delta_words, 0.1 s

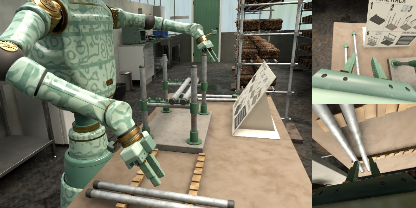R -12 402 602, 51 84 -15, 28 0 96, 30. L 333 218 1490, 50 81 -30, -52 0 -85, 44. Base. Camera 483, -1 30 95, 100 4 0

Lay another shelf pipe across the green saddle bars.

R right 11 down 21 near 4 tipaway 0 L right 0 B500500500
